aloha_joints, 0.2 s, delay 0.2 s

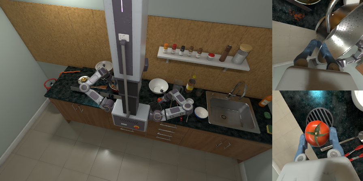R joints 131 70 47 119 53 -24 68, 354 -242 1050, 13 48 -87, 96 -26 0, 59. L joints 162 64 50 112 76 -53 -26, 319 257 1224, 9 -49 -86, 15 -85 50, 4. Torso joints 561. Base. Camera -630 -183 2336, 63 14 -77, 23 -97 1
[2.834, 1.122, 0.876, 1.954, 1.332, -0.920, -0.447, 0.06, 2.294, 1.221, 0.829, 2.074, 0.930, -0.411, 1.190, 0.82, 0.561, 0.000, 0.000, 0.000]

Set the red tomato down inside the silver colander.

[2.834, 1.131, 0.877, 1.953, 1.328, -0.923, -0.446, 0.00, 2.295, 1.222, 0.829, 2.072, 0.932, -0.412, 1.188, 0.79, 0.561, 0.000, -0.116, -0.002]
